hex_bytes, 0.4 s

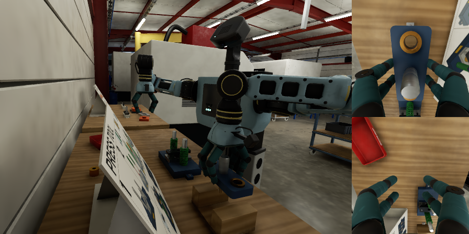R -144 142 865, 0 100 0, 93 0 36, 49, tips 19 -32 131, 19 32 131, -19 32 131, -19 -32 131. L 129 223 425, 0 100 1, -93 0 -36, 53, tips 19 35 130, 19 -35 131, -19 -35 131, -19 35 131. Base. Camera 1220, 1 19 98, 100 -5 0

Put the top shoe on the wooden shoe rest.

8057FE8018008008008F78008008008008008008008008008008008008008019AD800800800A8B8008AD84080070688C8006F988D80090088D800800800
